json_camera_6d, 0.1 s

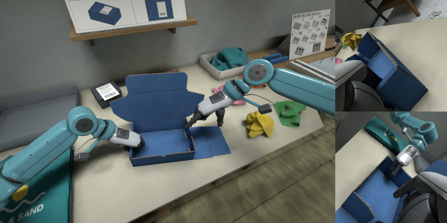R 127 47 499, -5 68 73, -99 5 -11, 72, tips 15 -12 123, 16 106 124, 6 44 75. L -129 149 544, 0 60 80, -100 5 -5, 3, tips 14 -37 124, 19 -55 125, 4 -55 124. Base. Head 0 47. Camera 1327, 0 -68 -73
{"right": {"position": [0.127, 0.047, 0.499], "rotation": [0.106, 0.729, -0.676, -0.993, 0.046, -0.107], "gripper": 0.072, "thumb": [0.015, -0.012, 0.123], "index": [0.016, 0.106, 0.124], "middle": [0.006, 0.044, 0.075]}, "left": {"position": [-0.129, 0.149, 0.544], "rotation": [0.070, 0.795, -0.602, -0.998, 0.053, -0.046], "gripper": 0.003, "thumb": [0.014, -0.037, 0.124], "index": [0.019, -0.055, 0.125], "middle": [0.004, -0.055, 0.124]}, "base": [0.000, 0.000, 0.000], "head": [-0.001, 0.821]}

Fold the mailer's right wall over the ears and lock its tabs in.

{"right": {"position": [0.127, 0.047, 0.499], "rotation": [0.106, 0.729, -0.676, -0.993, 0.046, -0.107], "gripper": 0.069, "thumb": [0.015, -0.010, 0.124], "index": [0.015, 0.099, 0.126], "middle": [0.006, 0.044, 0.075]}, "left": {"position": [-0.129, 0.150, 0.546], "rotation": [0.069, 0.795, -0.603, -0.998, 0.051, -0.046], "gripper": 0.000, "thumb": [0.016, -0.066, 0.110], "index": [0.020, -0.034, 0.115], "middle": [0.005, -0.048, 0.121]}, "base": [0.000, 0.000, 0.000], "head": [-0.001, 0.821]}
